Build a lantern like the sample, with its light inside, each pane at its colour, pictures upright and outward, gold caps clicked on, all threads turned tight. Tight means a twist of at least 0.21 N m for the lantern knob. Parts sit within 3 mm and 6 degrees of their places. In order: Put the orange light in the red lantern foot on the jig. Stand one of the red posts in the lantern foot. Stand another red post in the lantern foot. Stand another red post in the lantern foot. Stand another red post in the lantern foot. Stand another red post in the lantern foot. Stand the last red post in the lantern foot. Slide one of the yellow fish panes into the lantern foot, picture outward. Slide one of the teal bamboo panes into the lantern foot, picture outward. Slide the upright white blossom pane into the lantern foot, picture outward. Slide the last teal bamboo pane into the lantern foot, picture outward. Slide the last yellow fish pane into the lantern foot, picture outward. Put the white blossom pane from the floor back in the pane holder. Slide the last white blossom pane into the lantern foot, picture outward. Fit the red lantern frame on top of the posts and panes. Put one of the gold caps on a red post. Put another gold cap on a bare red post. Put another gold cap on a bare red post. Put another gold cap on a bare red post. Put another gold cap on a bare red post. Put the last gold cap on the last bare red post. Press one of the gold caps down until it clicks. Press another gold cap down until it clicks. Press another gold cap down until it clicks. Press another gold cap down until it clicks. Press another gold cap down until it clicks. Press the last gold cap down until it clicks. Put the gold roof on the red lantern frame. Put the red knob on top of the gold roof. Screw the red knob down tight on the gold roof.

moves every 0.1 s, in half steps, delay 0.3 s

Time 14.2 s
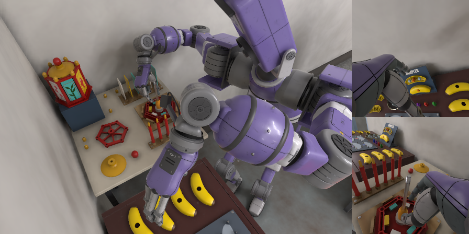C549 R458688442535592480449501414021t515522624i515572626m506543574r490540566e511664513 L481633308500600500562500579096t515512623i521394624m504394625r487393622e562619315

Re506482500 L500502500e506486496
Re506480500 Le506486496
Re506478502 Le506486496
R500502500e506478502 Le506486496
Re504476500 Le508484497
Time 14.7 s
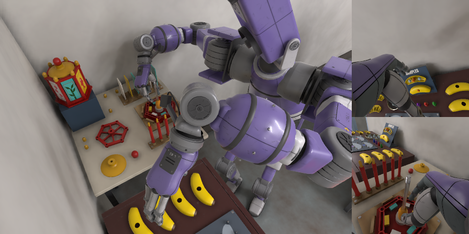C549 R458687442535592480449501414021t515522624i515572626m506543574r490540566e512660513 L481633308500600500562500579096t515512623i521394624m504394625r487393622e564616314

Re504474500 Le508480497
Re504472500 Le508480497
Re504472500 Le509478499
Re504472500 Le509478499
Re503472499 L500504500e508478501
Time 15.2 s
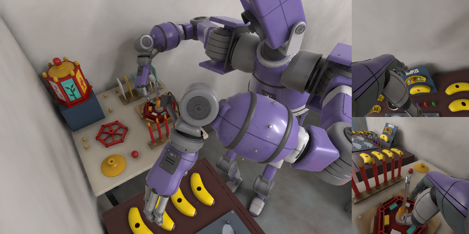C549 R458688442535591480449501414021t515522624i515572626m506543574r490540566e513654513 L481633308500600500562500579096t515512623i521394624m504394625r487393622e566611313

Re503472499 Le508476501
Re503472499 Le507474503
Re503472499 Le508474506
Re501476498 Le507476505
R499500502e500478500 L500500500e506476507
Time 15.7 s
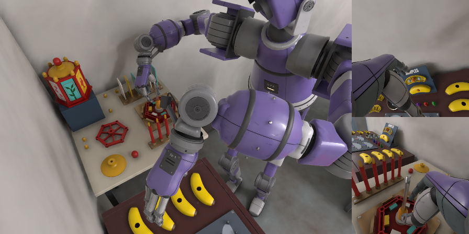C549 R458688442535591480449501414021t515522624i515572626m506543574r490540566e514646513 L481633308500600500562500579096t515512623i521394624m504394625r487393622e568605313

Re500480500 Le506478507
Re501482498 Le505478509
Re501484498 L500498500e504478510
Re501486498 L500498500e504482510
R500498500e500488500 L500498500e503486508
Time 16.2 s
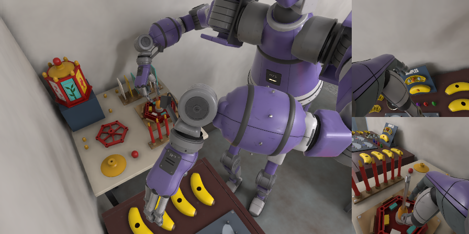C549 R458688443535591480449501414021t515522624i515572626m506543574r490540566e514640513 L481633308500600500562500579096t515512623i521394624m504394625r487393622e570598315

Re500490500 Le503488508
L500498500
R499496497
Re500498500 Le501496503
hold
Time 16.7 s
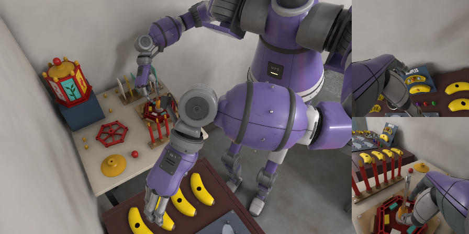C549 R458688443535592480449501414021t515522624i515572626m506543574r490540566e514636512 L481633308500600500562500579096t515512623i521394624m504394625r487393622e571594317

hold
hold
R500498500
R500496500t500501500i500498500
R494476498499498502500t500504500i500494500e485474511
